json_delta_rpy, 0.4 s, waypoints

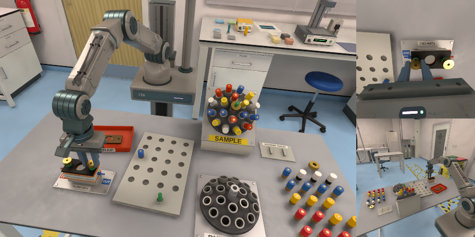R 711 -103 103, 0 0 -100, 4 -100 0, 25. Camera 1119 184 653, -77 -4 -63, -9 99 5

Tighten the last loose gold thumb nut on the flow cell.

{"arm": {"position": {"x": 0.1, "y": 0.2, "z": -0.2}, "rotation": {"roll": 0.0, "pitch": 0.0, "yaw": -57.6}, "grip": 0.15}}
